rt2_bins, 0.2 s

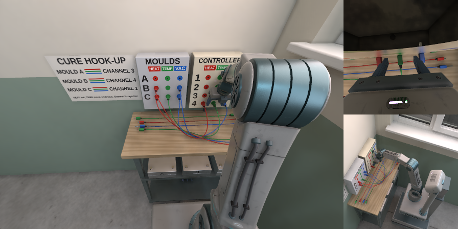R 573 -128 119, 40 0 -91, -2 -100 -1, 70. Base. Camera 8 145 539, 76 -4 -65, -6 -100 0

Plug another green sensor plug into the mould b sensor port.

0 126 128 131 128 128 128 93 128 128 128
